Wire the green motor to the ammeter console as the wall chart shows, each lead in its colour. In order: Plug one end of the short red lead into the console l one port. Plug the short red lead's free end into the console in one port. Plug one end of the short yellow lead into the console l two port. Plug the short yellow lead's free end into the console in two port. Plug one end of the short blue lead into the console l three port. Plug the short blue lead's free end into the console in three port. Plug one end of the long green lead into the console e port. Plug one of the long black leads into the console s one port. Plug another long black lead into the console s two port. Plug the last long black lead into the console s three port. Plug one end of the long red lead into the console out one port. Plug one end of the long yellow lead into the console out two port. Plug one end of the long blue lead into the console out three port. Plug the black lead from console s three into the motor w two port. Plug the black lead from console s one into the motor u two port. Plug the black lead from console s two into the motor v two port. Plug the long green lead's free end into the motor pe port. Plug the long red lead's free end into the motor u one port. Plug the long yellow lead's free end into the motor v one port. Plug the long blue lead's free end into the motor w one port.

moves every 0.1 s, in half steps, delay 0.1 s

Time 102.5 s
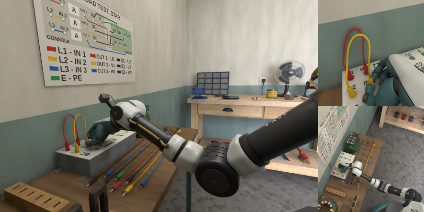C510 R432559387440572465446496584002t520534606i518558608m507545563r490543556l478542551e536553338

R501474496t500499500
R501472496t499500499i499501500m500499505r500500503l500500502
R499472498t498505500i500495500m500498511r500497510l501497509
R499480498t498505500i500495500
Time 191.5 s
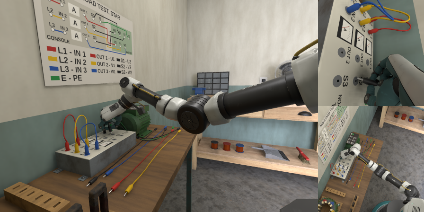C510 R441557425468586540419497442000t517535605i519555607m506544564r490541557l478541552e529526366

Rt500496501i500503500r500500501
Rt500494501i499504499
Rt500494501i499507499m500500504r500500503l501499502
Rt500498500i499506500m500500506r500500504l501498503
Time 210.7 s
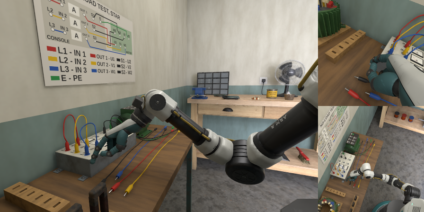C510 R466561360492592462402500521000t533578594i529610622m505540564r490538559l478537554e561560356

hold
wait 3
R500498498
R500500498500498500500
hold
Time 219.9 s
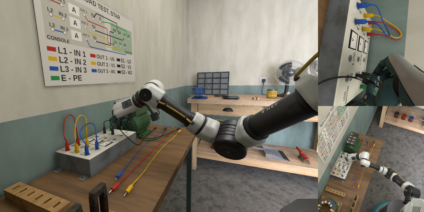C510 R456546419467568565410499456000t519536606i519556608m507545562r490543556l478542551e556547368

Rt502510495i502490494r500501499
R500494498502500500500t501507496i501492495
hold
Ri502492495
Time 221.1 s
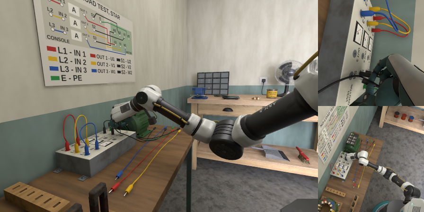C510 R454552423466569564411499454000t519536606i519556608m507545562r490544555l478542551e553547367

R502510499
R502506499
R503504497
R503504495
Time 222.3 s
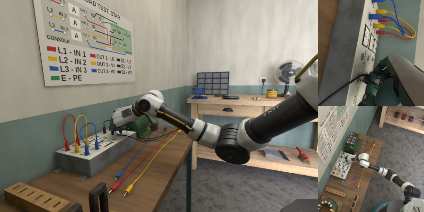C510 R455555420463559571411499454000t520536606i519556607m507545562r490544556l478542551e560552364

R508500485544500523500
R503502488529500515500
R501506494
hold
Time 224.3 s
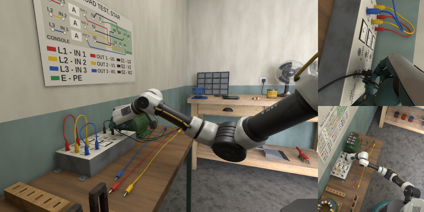C510 R454554423465565567411500454000t520535606i519556607m507545562r490544555l478542551e555548366

R499494496508500500500
R500494494516500502500
R500494494522500503500
R499496496520500503500
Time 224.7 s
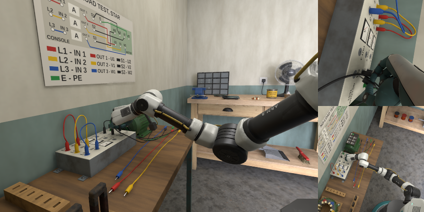C510 R454553423464560572411502454000t520535606i519556607m507545562r490544555l478542551e555550365

R501500496514500503500
R501506496
R503508497
R502506499
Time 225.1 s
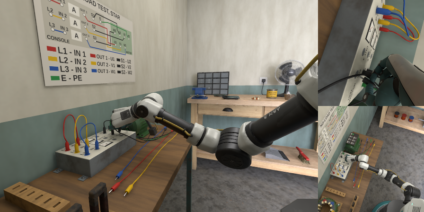C510 R454554423463554576411504454000t520535606i519556607m507545562r490544555l478542551e557552363

R503506495t500509495i501492495
R504504493t500511494i502490494
R507504489t501513493i503488493
R509504490t502515491i503486491
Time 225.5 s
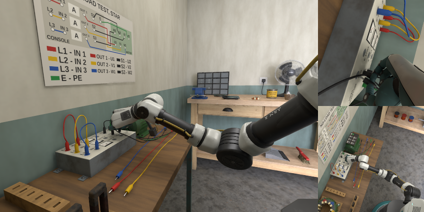C510 R454554422463553576411504454000t519536606i519556607m507545562r490544555l478542551e557553363

R508506492t502517490i503485489
R506504491500500498500t503518489i504483488
R506502491509498504500
R504498493522498512500
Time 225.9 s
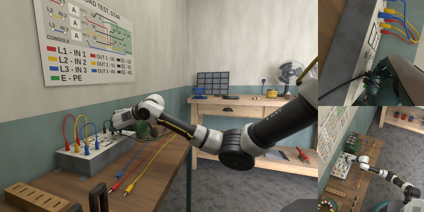C510 R455555421462551577411505454000t519536606i519556607m507545562r490544555l478542551e559554362

R504500493527498515500
R504502491528500513500
R505502489518500509500
R505502489
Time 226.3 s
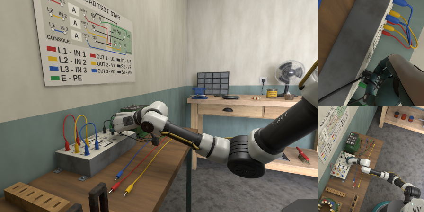C510 R455554420458535584411505454000t519536606i519556607m507545562r490544555l478542551e563558359

hold
R501502494
hold
hold
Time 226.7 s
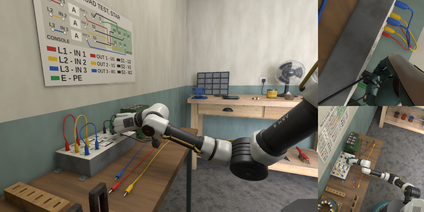C510 R456554419458533584411505454000t519536606i519556607m507545562r490544555l478542551e565559358

hold
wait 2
R500506498t503524483i505479483
R500514498t504525482i506478482
R501520496t504527481i506476481
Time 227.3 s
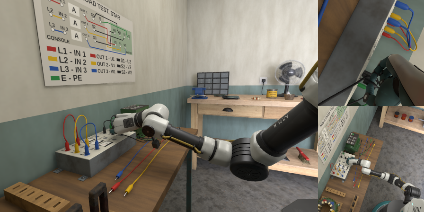C510 R456554419458533584411505454000t519536606i519556607m507545562r490544555l478542551e565559358

R501522496t503521487i504481487
R501516496t501508496i501493496
R503512497t501499500i500501500
R502504499t502496501i500503499
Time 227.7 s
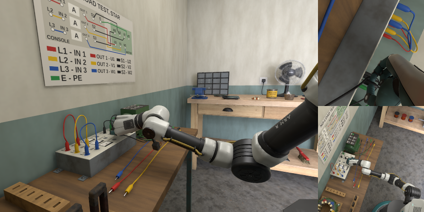C510 R456556418458533584411505454000t517536606i519556608m507545562r490544555l478542551e565560357

R502494500496500499500t502496501i500504499
R501476502488500497500
R502468500479500495500t500499499
R504462499473500493500t500501499i500502500m500499503r500498502l500499502
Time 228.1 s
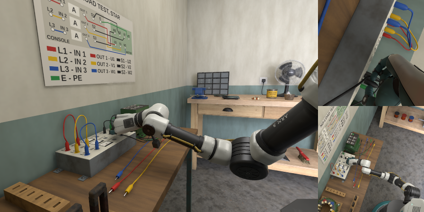C510 R456555419458539582411504454005t519532607i519560607m507545562r490544555l478542551e565559359

R504464501473502491500t499505500i500496501m500499512r500497511l501497509
R504472501483500494500i500496501r500497510
R500484498492500498500
Rt499502500i500495500
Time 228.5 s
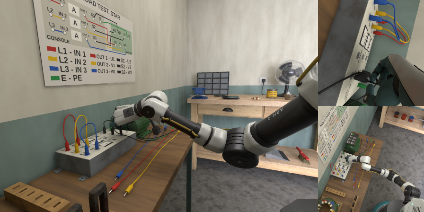C510 R457550419461553575411500454000t518536606i519557608m507544574r490540565l479538559e562553364

R503494497i501495500
R503496497t500502500i501495500
R502500499t500502500i501495499
R500506498t500504499i501495498
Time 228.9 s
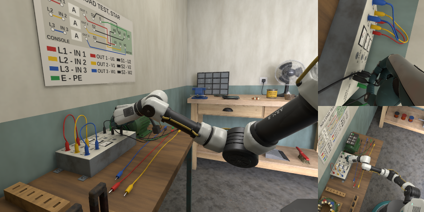C510 R457550419461553575411500454000t518537607i519553609m507544574r490540566l479539560e562553365

R500514498t500505500i501495498
R500522498t500502500i500499499
R500528500t502510494i502489493m500500498r500500499l500501499
R498534501t503518488i503482486m500500497r500500497l500500498
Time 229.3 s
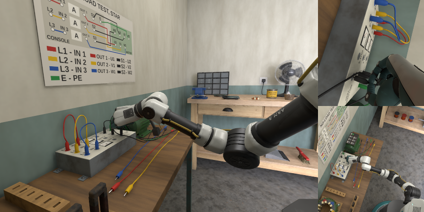C510 R456551419460552576411500454000t516539607i519553609m507544574r490540566l479539559e562553364

R497540503t504514491i503485489m500500497l500500497
R497540503t504511493i503487491m500500497r500500497l500500497
R501544504t504511494m500500497r500500497
R503548505t504512494i503486492m500500497r500501498l501501498
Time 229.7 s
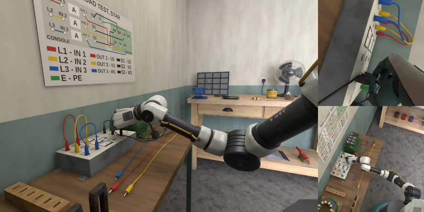C510 R455553419460551576411499454000t515541604i519550606m507544570r490540562l479539556e562554363

R505550505m500500497r500501498
R505550503t505513494i503485491l500501499
Rt506513493i503485490r500501498l500501499
Rt507514492i504484489
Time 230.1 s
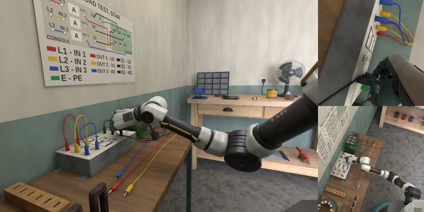C510 R455554419459551576411499453000t512542604i519551607m507544567r490541560l479540554e562554362

R505544503m500500499
hold
Rt509515492i504483488l500500499
hold
R505540503t508513493i503484489
R503530503t507504498i501495495m500500502r500500502l500500502
R502516499t505493503i499507500m499501504r500497504l501497503
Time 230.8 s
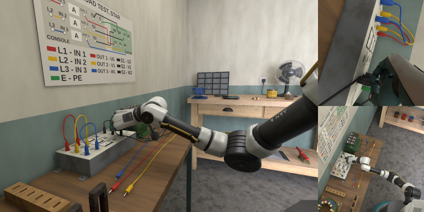C510 R455554419460551576411499454000t511542603i519551607m507544566r490542559l479541553e562555362

R501500494t505488505i499512501m499500505r500499507l500498506
R503488486t505486506i498512502l500499504
R507484479t507487505m500500502l500501503
R511476472t505495500i500502500m500500502
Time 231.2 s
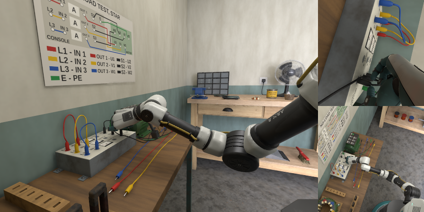C510 R456554418461553575411500454007t516531608i518563608m506544571r490540566l478539559e561554362

R514472468500500500500t502501499m500500502
R514474467492502498500t499503499
R513482464484504496500i500499500m500500501
R512492460477506494500m500500501
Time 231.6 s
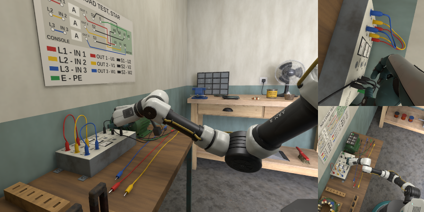C510 R458549412462556574411499455009t518530607i518564608m506544573r490541566l479539559e563555362

R512502453469508490500
R513510450466510489500
R513512448464510489500
R511512447464510489500
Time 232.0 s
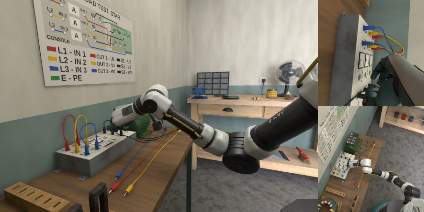C510 R461552402470573562408496461008t517531607i518563608m506544574r490541566l479539560e561555361

R513512450464510489500
R513514450464510489500
R513514450464510489500
R513514450463510491500
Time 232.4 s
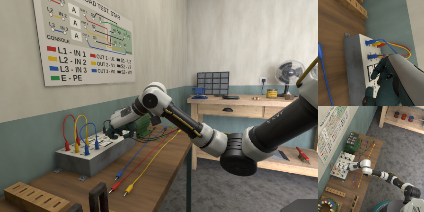C510 R463555391480588543405494469008t517531607i518563608m506544574r490541566l479539560e558556360

R513512450463508491500
R512512451466508489500
R512512451466510489500
R513514450464510489500
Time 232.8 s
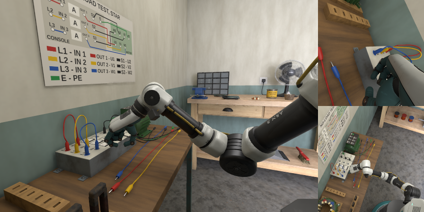C510 R466559381489597520403494477008t517531607i518563608m506544574r490541566l479539560e558556359

R513514448464510489500
R513514450464510489500
R513514450463510491500
R512514451463508491500
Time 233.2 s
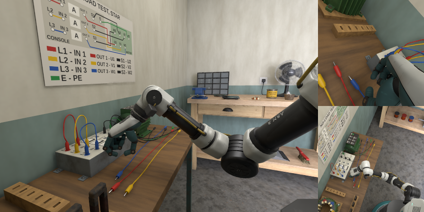C510 R469563370497600495401496485008t517531607i518563608m506544574r490541566l479539560e559557359

R512512451467508492500
R510510459471508491500
R508506469479506493500
R504502483488502497500
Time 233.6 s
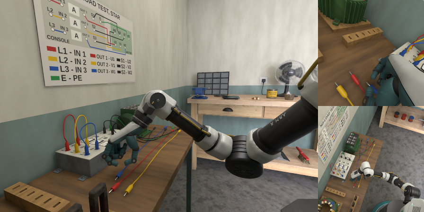C510 R471566360502596473400500491008t517531607i518563608m506544574r490541566l479539560e562557359

hold
hold
R500498498500500500500
hold
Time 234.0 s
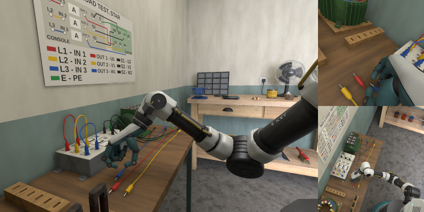C510 R471566359502595470400500492008t517531607i518563608m506544574r490541566l479539560e563557359

R501498496
R500504492
R497512487500502500500
R493526480
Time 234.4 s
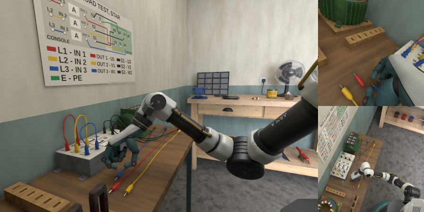C510 R471567358502595470400500492008t517531607i518563608m506544574r490541566l479539560e563558358

R490534475
R490536475
R492532482
R499526489
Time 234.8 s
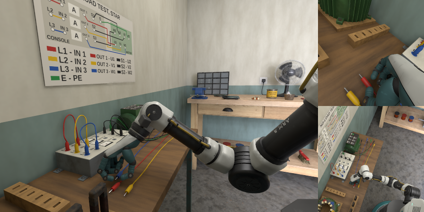C510 R469574354502595470400500493008t517531607i518563608m506544574r490541566l479539560e561563351

R501522494
R500516498
R500510500t500504500i500495500
R500510498t500504500
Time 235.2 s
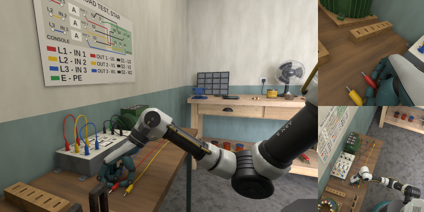C510 R469578353502595470400500493008t518530606i518563608m506544574r490541566l479539560e561564348

R500510498i500495500
Rt499503500i500495500
R502510499t499499500i500499500
Rt500503499i501496498m500500498r500500498l500500498
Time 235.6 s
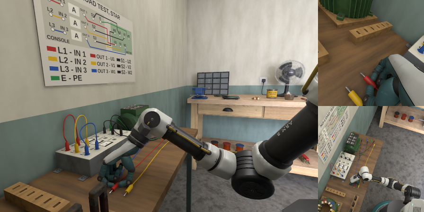C510 R468578353501595470400499493003t518533606i518559608m506544574r490541566l479539560e561564348

Rt500507497i501493496m500500497r500500497
Rt500508497i501492496m500500497l501500497
Rt500508497i501492497m500500497r500500497
Rm500500497r500500497l501501498
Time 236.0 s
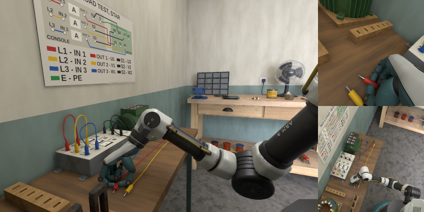C510 R468579353502595470400499493000t518535604i519557606m506544570r490541563l479539557e561564348

Rm500500497l500500498
Rm500500497r500500497l500500498
R502502499t501513494i502488494m500500497l500500498
R502496499t502516492i503485492m500500497r500500497l500501498
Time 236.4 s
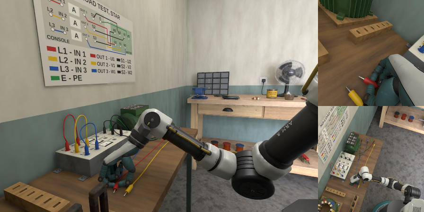C510 R468578353502595470400499493000t518536604i519556606m506544567r491540560l479540554e561564348

R502482500t502517492i503484491m500500497l500501498
R497464503504498501500t503518491i502483490r499501498l500501498
R489442518511496505500t503516492i503484491m500501498
R477430534519492507500t502511494i502488493m500501498r500501498l500501498
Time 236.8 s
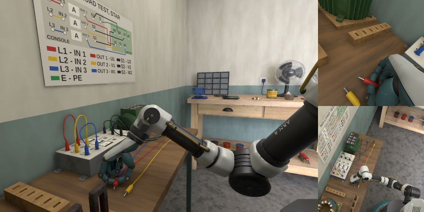C510 R468574354502596471400499492000t517536605i519556607m506544564r490541557l479541552e560564349

R469426550527488509500t502508497i502492496r500501498
R463428557530486512500t502508496l500501499
R462432563534484513500i499492495r499502499
R462438563534484513500
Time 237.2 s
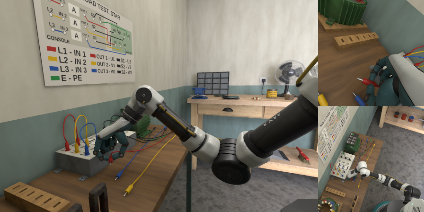C510 R461560366497599490402495483000t517536606i520556608m506545562r490542555l478542550e550557353

R460446562534484513500r500501500
R460452562535484515500t502510495i502490494m500500501
R460458562535484515500t502512493i503488492
R462466563534484513500t502514492i503487491
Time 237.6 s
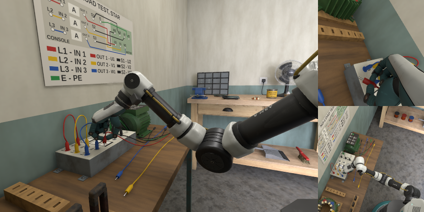C510 R452550380487598513405491470000t518536606i519556608m506545562r490543555l478542550e540550355

R462474563534486513500t502516491i503485490
R460480562536486513500t503518489i504483488
R460486562535484515500t502519488i504481487
R462492563535484515500
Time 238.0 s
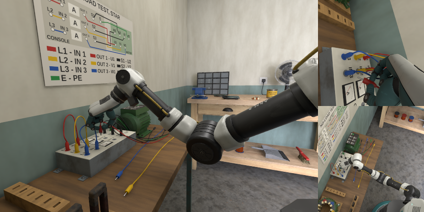C510 R443546394477591534410492458000t518536606i519556608m506545563r490543555l478542550e534544356

R464502563536484513500
R462508563534484513500
R462514561534484513500
R465518557532486514500
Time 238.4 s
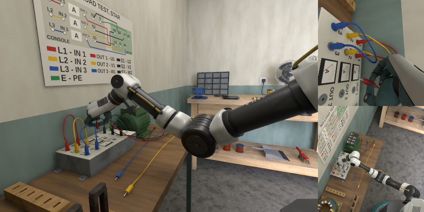C510 R435547409464579550416496446000t518536606i519556608m506545563r490543555l478542550e531540357

R472518547528488511500
R480512532520492509500
R490506516511496505500
Rt502516491i503485490m500500499
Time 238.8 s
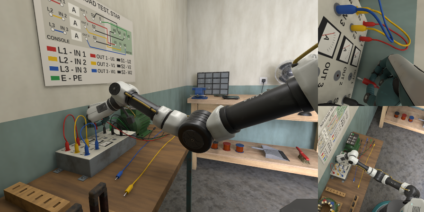C510 R429550418455566560420500440000t518536606i519556608m506545563r490543555l478542550e529536358

R500496498t501511494i502489493r500501499
Rt501510495i502490494
hold
Rr500500501
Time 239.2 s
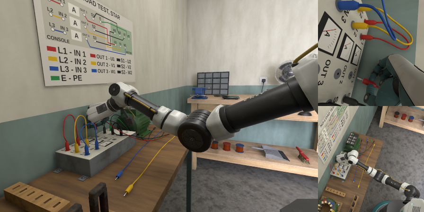C510 R428550419455566560420500440000t518536606i520556609m506545562r490544555l478542550e528536358

hold
hold
R500502498498498501500
R498506500496498501500
R498508501494498500500
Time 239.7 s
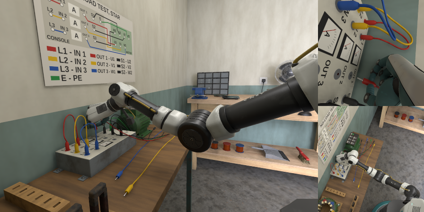C510 R428551419454566559421499439000t518536606i521556609m506545562r490544556l478542550e528536358

R498510500
R500510498498500501500
R500508498
R502506499
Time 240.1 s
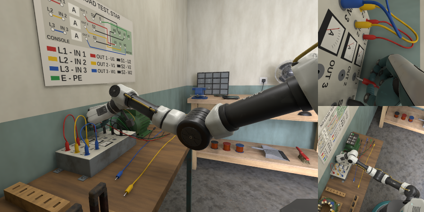C510 R427554419454568557421497439000t518536606i521556609m506545562r490544556l478542550e528535359

R503504497
R503502495
R506502493
R506498493
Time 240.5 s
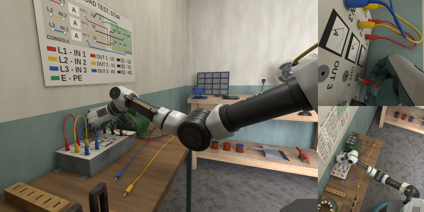C510 R427555419453568557421497439000t517536606i521556609m506545562r490544556l478542550e528536358

R506496493
R506498493m500500501
R508498494503500503500
R509496490517500515500i500489493
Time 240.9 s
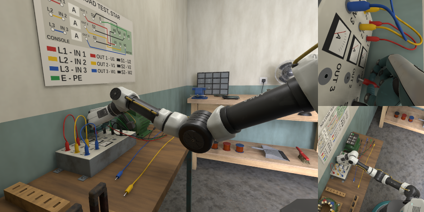C510 R428556418453568557421497439000t517536606i521556609m506545562r490544556l478542550e529537358

R511496488531500524500i500490494
R512496486540502530500t502512494i501488492
R507498487538502530500t502514493i503486491
R504500491524500518500t502516492i503485490
